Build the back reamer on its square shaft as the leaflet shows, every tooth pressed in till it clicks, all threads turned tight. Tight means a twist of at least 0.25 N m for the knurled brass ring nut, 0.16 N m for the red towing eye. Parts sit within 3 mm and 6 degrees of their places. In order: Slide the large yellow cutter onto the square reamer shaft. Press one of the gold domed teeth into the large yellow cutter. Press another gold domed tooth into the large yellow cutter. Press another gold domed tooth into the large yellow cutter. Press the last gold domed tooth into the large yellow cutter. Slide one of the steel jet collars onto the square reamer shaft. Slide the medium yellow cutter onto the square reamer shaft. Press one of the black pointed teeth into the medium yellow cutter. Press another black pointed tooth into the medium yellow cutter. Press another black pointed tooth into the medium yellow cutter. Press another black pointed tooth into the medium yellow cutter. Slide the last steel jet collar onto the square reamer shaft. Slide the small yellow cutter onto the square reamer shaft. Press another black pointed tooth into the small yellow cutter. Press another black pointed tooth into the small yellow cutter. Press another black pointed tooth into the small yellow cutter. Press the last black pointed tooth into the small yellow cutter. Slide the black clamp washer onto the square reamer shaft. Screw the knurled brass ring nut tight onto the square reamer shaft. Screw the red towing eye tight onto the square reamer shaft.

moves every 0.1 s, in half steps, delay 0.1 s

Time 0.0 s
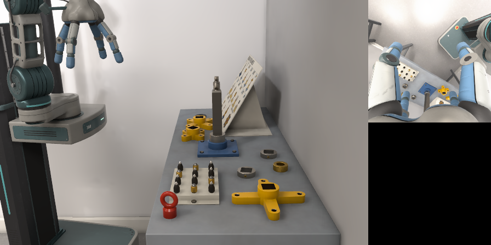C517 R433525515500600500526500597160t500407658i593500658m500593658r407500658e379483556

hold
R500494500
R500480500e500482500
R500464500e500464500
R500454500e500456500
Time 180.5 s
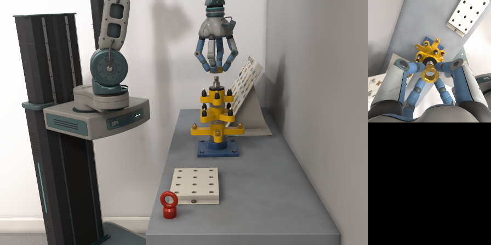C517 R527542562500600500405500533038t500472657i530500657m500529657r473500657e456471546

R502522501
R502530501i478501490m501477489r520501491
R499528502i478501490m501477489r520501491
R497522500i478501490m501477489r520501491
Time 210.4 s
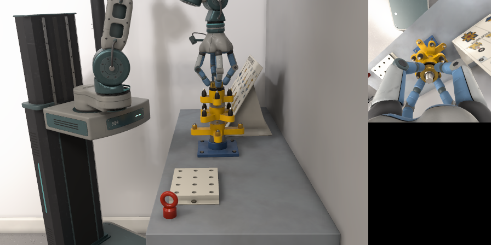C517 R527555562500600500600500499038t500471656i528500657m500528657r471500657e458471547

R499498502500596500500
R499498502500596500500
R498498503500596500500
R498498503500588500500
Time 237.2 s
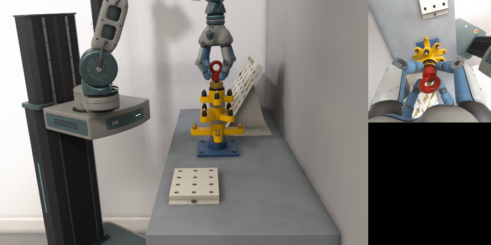C517 R526548562500600500443499582046t500468658i533500657m500533657r467500657e457473545

R500500503500394500500t500506500i496500500m500495500r505500500
R500500500500414500500
R498500499500440500500t500506500i495500500m500495500r505500500
R500500500500468500500t500506500i495500500m500495500r505500500
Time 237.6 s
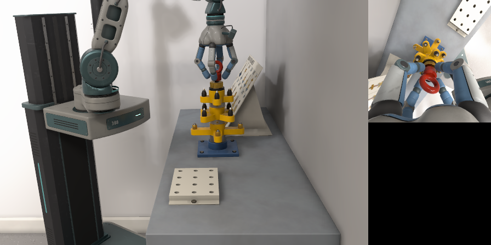C517 R526549562500600500403500526037t500473658i530500657m500529657r471500657e457473545

Rt500506500i496500500m500495500r505500500
Rt500500499i495500500m500495500r505500500
Ri495500500m500499500r505500500
R498500499500510500500t500504498i499500499m500498499r502500499
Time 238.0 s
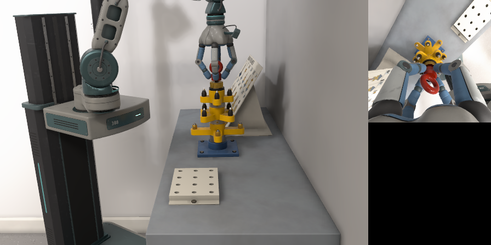C517 R527548562500600500401500517031t500475658i525500658m500525658r475500658e458473545

R498500499500548500500t500512496i490500495m500489495r511500495
R500500500500588500500t500517494i481500490m500479490r520500489
R500500500500604500500t500518492i476500488m500475487r525500487
R497500500500606500500
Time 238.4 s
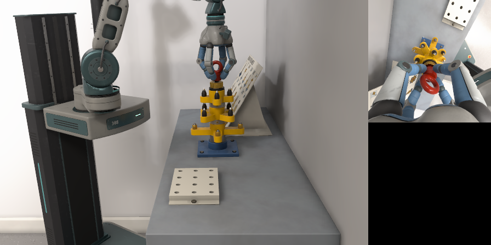C517 R527549562500600500418500557028t500477657i524500657m500524657r477500657e457473545

R497500500500606500500e497506498
R499500502500608500500i478500489
R499500502500608500500
R499500502499606502500
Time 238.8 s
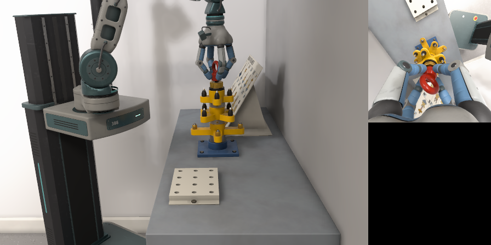C517 R527549562500600500483500599028t500477657i523500657m500524657r477500657e457473545

R500500500500606500500
R500500500500606500500
R500500500502606501500
R500500500502606501500
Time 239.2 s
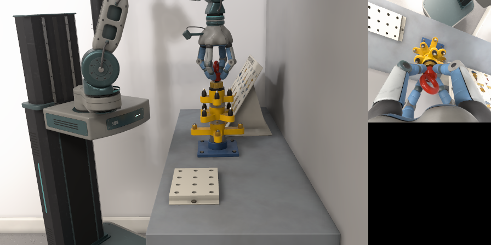C517 R527549562500600500558500581027t500477657i523500657m500524657r477500657e457473545

R500500500500606500500
R499500502500608500500
R500500500500608500500
R500500500500606500500
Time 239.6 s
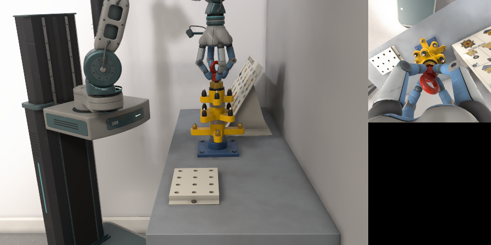C517 R526549562500600500599500515027t500477657i524500657m500524657r477500657e458472545

R500500500500606500500
R500500500500606500500t500518492i478501489r523501488
R500500500500606500500e500504497
R500500500500606500500
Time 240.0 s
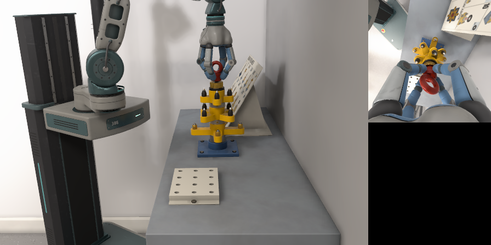C517 R526549562499600500581500441027t500477657i523500657m500524657r477500657e458472546

R500500500500608500500t500518491i479501489r523501488
R500500500500608500500i478501489r523501488
R500500500498606499500i479501489r523501488
R500500500498606499500i479501489r523501488
